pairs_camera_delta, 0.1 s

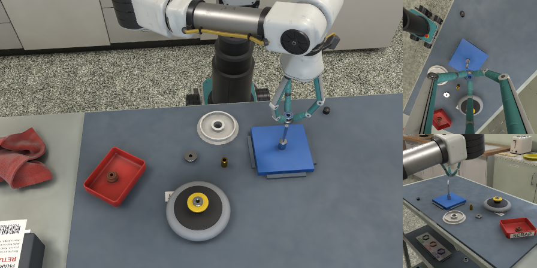R 196 -44 946, 1 59 81, 11 80 -59, 17, tips 0 -14 199, 12 7 199, -15 9 199. Camera 928, -2 -59 -81

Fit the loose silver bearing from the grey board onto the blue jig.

position x=+6 y=-11 z=+11 rotation rx=+0.3 ry=+1.5 rz=+1.7 grip=-15 thumb thumb_x=+0 thumb_y=+13 thumb_z=-4 index index_x=-18 index_y=-11 index_z=-8 middle middle_x=+19 middle_y=-11 middle_z=-8
